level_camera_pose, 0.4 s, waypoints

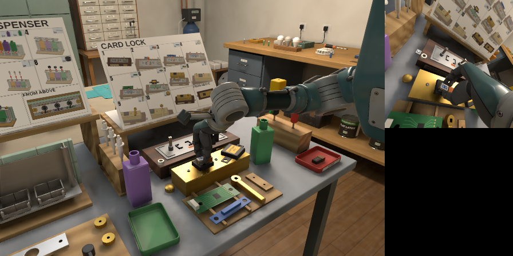R 25 404 652, -1 100 0, -35 0 93, 15, tips 15 30 124, 24 60 126, 6 62 125, -10 40 61, -21 39 55. Camera 1288, -1 44 90, 100 1 0
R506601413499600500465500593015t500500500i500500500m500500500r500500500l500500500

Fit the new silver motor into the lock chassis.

R506600413499600500465500593001t501514496i499492498m500494498r500501496l500501497
